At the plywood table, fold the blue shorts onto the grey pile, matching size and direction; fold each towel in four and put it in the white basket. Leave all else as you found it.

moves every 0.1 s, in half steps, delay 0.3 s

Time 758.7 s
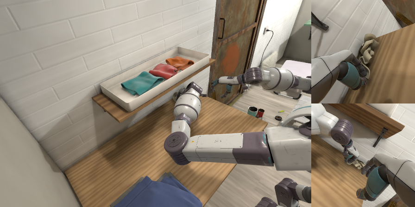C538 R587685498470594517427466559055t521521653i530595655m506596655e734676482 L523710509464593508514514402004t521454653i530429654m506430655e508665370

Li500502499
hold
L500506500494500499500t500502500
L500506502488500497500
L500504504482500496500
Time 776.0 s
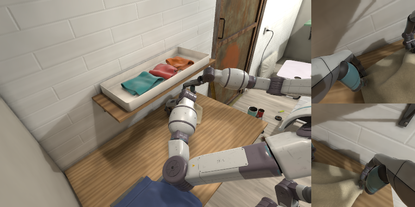C538 R538709526480597488425493566006t523547652i530571653m506576654e679675487 L509710479503599511582504443005t522452651i530429653m506424653e505674345

R500508502t501518493m501493498 L500506500t503477491i500516494m501506499
Rt502518493i499488496 Lt503478491
Rt502517493 Lt503479492
R500510500t502520491i500485494m500493497 Lt503477490i499518493m500506498
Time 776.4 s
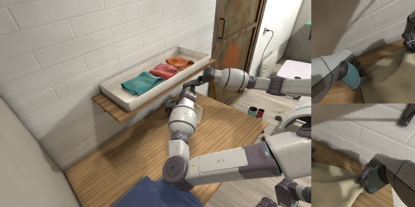C538 R538709526480597488425493566000t523551650i530569652m506573653e679676487 L509710479503599511582504443000t522450650i529430653m506429651e505674345

Ri500485494 L500508502
Rt502523490i500483493m500492497 Lt503475489i500519493m500506498
Lm500506498
Rt502521491m501492497 Lt503474489
R500510502i498485494m501491497 L500508500i498520492m500507498
hold
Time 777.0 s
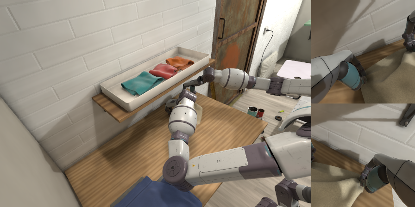C538 R538709526480597488425493566000t523555649i530565652m506571653e679676487 L509710479503599511582504443000t522450651i529430653m506431652e505674345

Rt503521490i498483493 Lt503473488
Rt503522490m500490496 L498508500i500521491m501507497
Ri499482492 Lt504472488
hold
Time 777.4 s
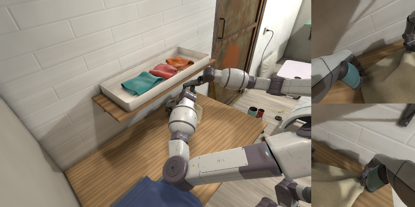C538 R538709526480597488425493566000t522555650i530567653m506571653e679676487 L509710479503599512582504443000t521450651i528430654m506432652e505674345

Rt503523489 Lm500507497
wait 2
Rt503520491i498484493m501491497
R504510498t501508497i499493497m501495499
Rt500492502i499504500m500502500 Li501522491
R506510497t499485503i500509501m500506501
R506510497i500507501m500504501
R506510497t498482503i500508501m500507501 Lt502472487m501507497
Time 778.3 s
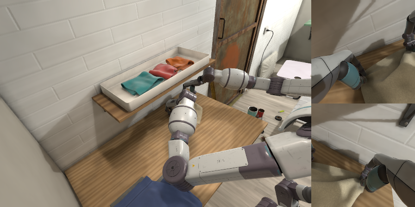C538 R538709526480597488425493566000t522555650i530567653m506570654e679676487 L509710479503599511582504443000t521450651i528430654m506432653e505674345

Rt498485503i500503501m500505501
R504512496t498482502i500505500m500508500
R506512497t498484502i500502500m500505501
R506512497t498482502i500505500m500507501
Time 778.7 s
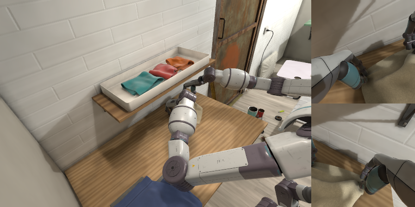C538 R539708526480597488425493566009t523546652i530575654m506575654e680676487 L509710479503599511582504443000t524449652i534431654m506434652e505674345

R504512496i500502500m500502500
R505512494t497483501i500505500m500503499
R507512495
R507512495t497484500i500506500m500505500
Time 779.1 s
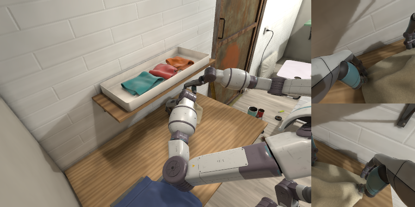C538 R540708525480597488426493566025t523535653i530580655m506582655e681676487 L509710479503599511582504443000t524449652i534431654m507434652e505674345

R506512497t498488500i500503500m500502500
R506510497t498487500i500505500m500505500
Ri500504500
R504510496t498488500i500507500m500507500
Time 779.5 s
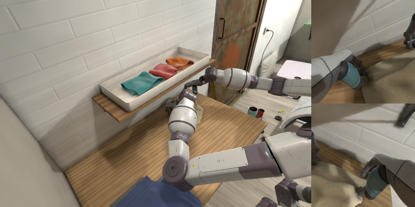C538 R541708524480597488426493566039t521525653i530585655m506586654e682676487 L509710479503599511582504443000t524449652i534431654m507434652e505674345

R504510496t499491500m500504500
R506510497t499490500i500506500m500506500
Rt499488500i500508500m500507500
R502510498t499485499i500510500m500510500
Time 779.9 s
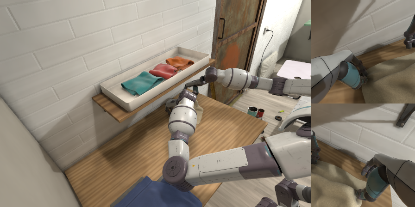C538 R542708523481597488425494566053t521518653i530591655m506591654e683676487 L509710479503599511582504443000t524449652i534431654m507434652e505674345

Rt499484499i500509500m500509500
hold
hold
Rt499496500
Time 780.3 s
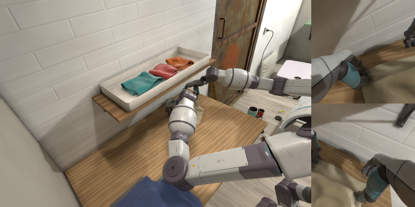C538 R543708523481597488425494566070t521510653i530600655m506600654e684677487 L509710479503599511582504443000t524449652i534431654m507434652e505674345

Rt498499500
Rt498501500
Rt499499500i500499500m500499500
R502510500t499505501i500497500m500497500
R504508498t500509501i500496500m500496500
R506510497500500500500t500512500i500495500m500495500
R506510497t500503500i500499500m500499500
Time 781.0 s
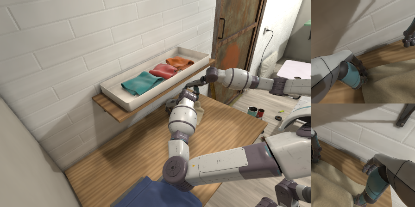C538 R543708523481597487425494566083t522502653i530606655m506606654e684677487 L509710479503599511582504443000t524449652i534431654m507434652e505674345

R504510496502502498500t500512500i500492500m500496500
R504508496t499502500i500498500m500498500
R505508494502500496500t498504500i500495500m500495500
R504510496502500496500t499506500i500495500m500495500
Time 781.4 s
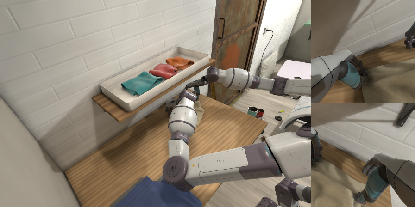C538 R544708522482597487425495566071t523509653i530601655m506601654e685677487 L509710479503599511582504443000t524449652i534431654m507434652e505674345

R503508494500500496500t498508500m500495500
R505508494501502494500t498510500i500495500m500495500
R504510496503502494500t498511500i500494500m500495500
R502510496503502494500t499511500i500494500m500495500
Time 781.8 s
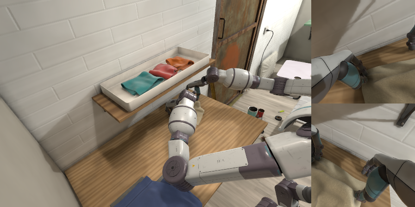C538 R545708521484598488426496567061t523515653i530595655m506597654e685677487 L509710479503599511582504443000t524449652i534431654m507434652e505674345

R502508496501502492500t499511500i500494500m500495500
R502510496501502490500t499510500i500494500m500495500
R502510496501502490500t499510500i500494500m500495500
R504508496501502490500t499504500i500495500m500495500
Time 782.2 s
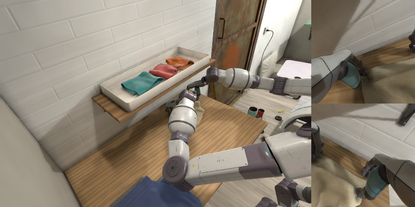C538 R547708520488599488427499568044t523524653i530588655m506590654e684676488 L509710479503599511582504443000t524449652i534431654m507434652e505674345

Rt499505500m500495500
Rm500495500
R500508502t500510497i500493498m500498499
Rt501521494i499485496m500494498
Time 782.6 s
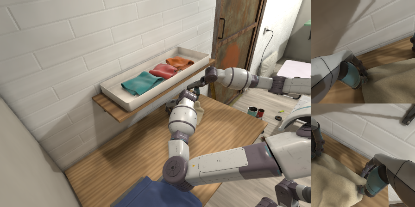C538 R548708518495599488428505569028t522534654i530581655m506584654e682674488 L509710479503599511582504443000t524449652i534431654m507434652e505674345

Rt501522494i499485496
R500508502t500511497i500493498m500497499
Rt499503499i500498500m500498500
Rt499500500i500500501m500499500
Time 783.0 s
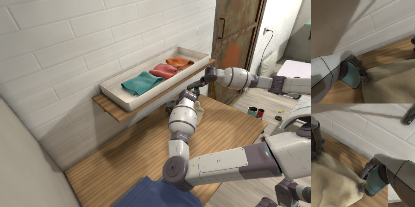C538 R548709518496599489428505569013t523542652i530573653m506579653e682674488 L509710479503599511582504443000t524449652i534431654m507434652e505674345

Rt499497501i500501501m500499501
Rt499497501
Rt499497501i500501500
R500508500t499497501i500502500
Rt498495502i500504501
Ri500503501
R502510498t499501500i500499500m500498500
Rt500506498i500494498m500497499
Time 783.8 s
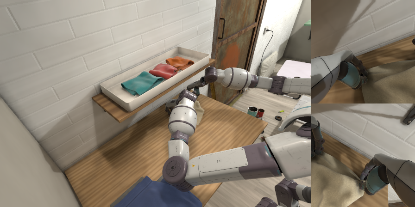C538 R548709518496599489428505569008t523546651i530571653m506578654e682674488 L509710479503599511582504443000t524449652i534431654m507434652e505674345

Rt500509497i500491497m500495498
Rt501516494i500488496m501493497
Rt502521492i500486495m501491497
R500508500t502525490i499484494m501491497
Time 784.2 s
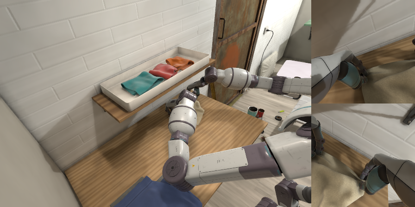C538 R548709518496599489428505569008t523546652i530572654m506577654e682674488 L509710479503599511582504443000t524449652i534431654m507434652e505674345

Rt502526489i499484493m500492497
R500510500t502526489i499483493m500494498
Ri500482492m500494498
Rt502526488i499481492
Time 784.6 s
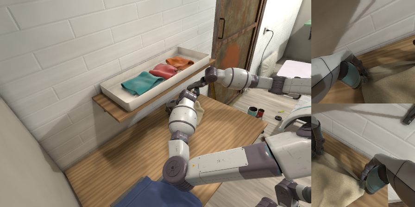C538 R548709518496599489428505569001t524549651i530568653m506571652e682674488 L509710479503599511582504443000t524449652i534431654m507434652e505674345

R500510500t502527488m500494498
hold
R502510500500500498500i500480492m500495498
Rt503527488m501494498
hold
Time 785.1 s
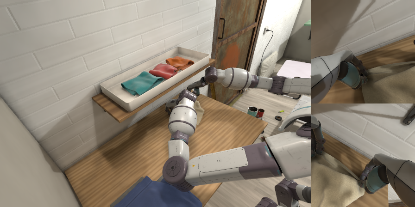C538 R548709518496599489428505569000t523550651i528569653m506568651e682674488 L509710479503599511582504443000t524449652i534431654m507434652e505674345

Rt503528488i501479491
R502510502
Rm500494498
hold
R502510502500500500500t503528487
R502506500504502502500 L504500500500504502500
R504500496507504507500 L508492497500508502500
R507496495511506511500i501478491 L510484497502510504500
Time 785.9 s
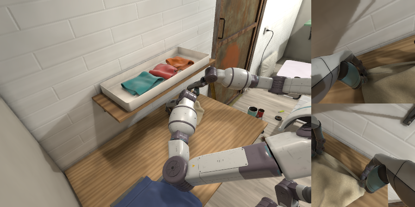C538 R548709518496599489428505569000t522550652i528569654m506568652e682674488 L509710479503599511582504443000t524449652i534431654m507434652e505674345

R507492493513508511500 L511478495502510504500
R507488491511506511500t503529487 L511478493504506504500
R507482489509502509500m500495498 L511478493505502507500
R509478489509500509500 L511480491507500509500
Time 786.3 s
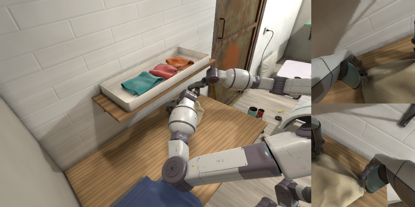C538 R549708518490599495430497572000t523550652i529568654m506566652e686677487 L510708479501599512579506439000t524449652i534431654m507434652e504673343

R509478489509500509500i498478490m501494497 L511478491507500509500
R511480487509500509500 L511480489507500509500
R513478487509500507500i496483492m501493497 L513478487507500509500
R514476485507500507500i492489494e526500501 L514478485507500509500t502472487
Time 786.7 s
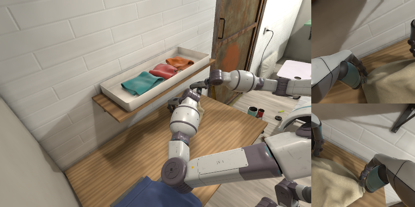C538 R550704516484599502432488572000t523552651i530568654m506566652e690678487 L512704477497599515577512438000t524449652i534431654m507434652e504672342

R514476485507500509500i494486493e524498500 L514478485507500509500
R509486489i501481491 L509486489505500507500
R504496496502500502500 L504494496
hold
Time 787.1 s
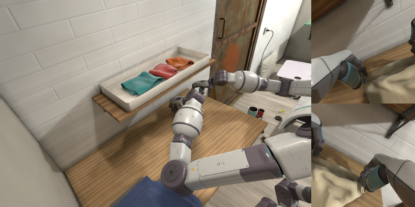C538 R552699513479597508433479571000t520555650i528565654m506567652e695679487 L515699475491597521576520439000t524449652i534431654m507434652e503672339

hold
hold
hold
hold
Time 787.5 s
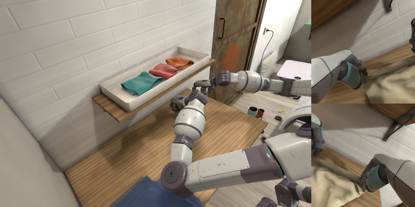C538 R554697512476597510434476571000t520555650i528565654m506567652e697679486 L516697474488597523576524439000t524449652i534431654m507434652e503672337

hold
hold
hold
hold
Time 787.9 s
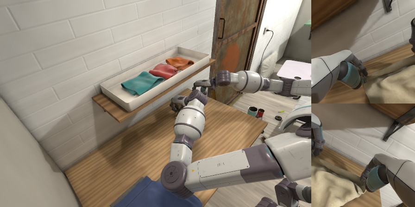C538 R554697512476597510434476571000t520555650i528565654m506567652e697679486 L516697474488597523576524439000t524449652i534431654m507434652e503672337

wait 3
R502492498502500500500 L502494498500500502500
R503484494502500502500 L504486496502500502500
R505480494504500502500 L507480495504500504500e494490497
R505482494504500502500 L507480495
R505480494 L505482494502500502500
R505480494502500502500 L507482495502500502500
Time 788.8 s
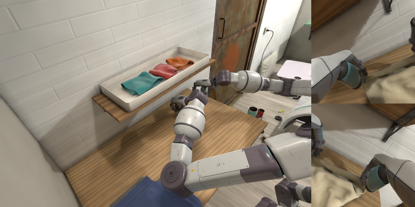C538 R554696512475596511434475571000t520555650i528565654m506567652e697679487 L516696474487596523576525439000t524449652i534431654m507434652e503672337

R505482494502500502500 L507482495502500504500
R505484494502498502500 L506482497
R502488496
L500496500502500500500
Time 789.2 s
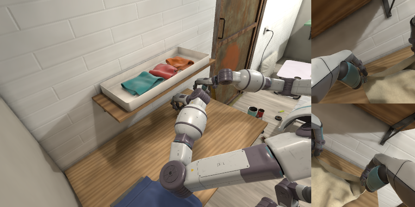C538 R555692511474596513434472570000t520555650i528565654m506567652e698679487 L517692473485596525575528440000t524449652i534431654m507434652e502670337

L500500500
hold
hold
hold
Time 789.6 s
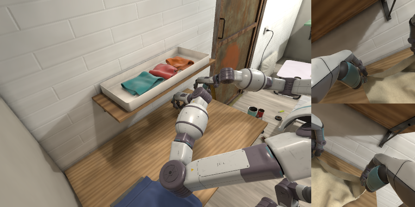C538 R555689510473595514434471569000t520555650i528565654m506567652e699678487 L518689472484595526575529440000t524449652i534431654m507434652e502670337

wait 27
B499500500
B491498500
B477495500
B462491500
B449489501
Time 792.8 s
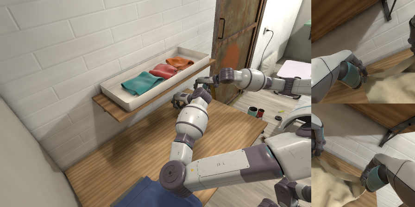C538 R555689510473595514434471569000t520555650i528565654m506567652e699678487 L518689472484595526575530440000t524449652i534431654m507434652e502670337

B442488501
B441488500
B445488500
B454490500
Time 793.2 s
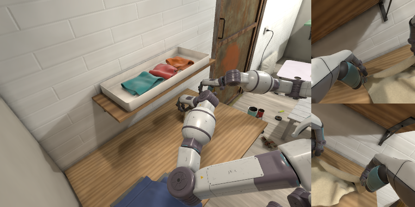C538 R565690500473595513434472569000t520555650i528565654m506567652e709678477 L527690462484595526575529440000t524449652i534431654m507434652e512670327

B466492501
B481496500
hold
hold
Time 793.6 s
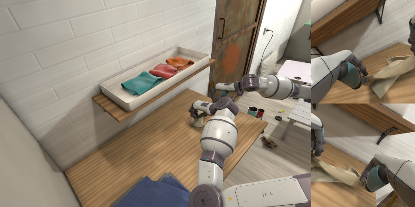C538 R582689483472595514434471569000t520555650i528565654m506567652e725678460 L544689445483595527575530441000t524449652i534431654m507434652e529670310

hold
hold
hold
hold
